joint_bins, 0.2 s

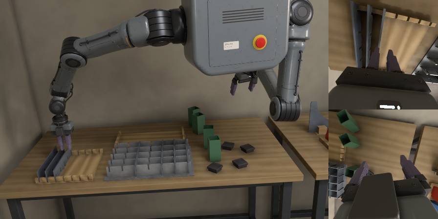R joints -14 -8 4 132 -24 -93 8, 408 -209 252, 43 4 -90, 15 -99 2, 94. L joints 68 66 -118 52 -44 19 -104, 376 680 96, 0 0 -100, -19 -98 0, 24. Torso joints 650. Base. Camera -1050 414 742, 93 -14 -34, -18 -98 -8

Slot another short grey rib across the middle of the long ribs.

128 128 128 128 128 128 128 255 111 110 126 93 139 148 128 64 128 128 128 128
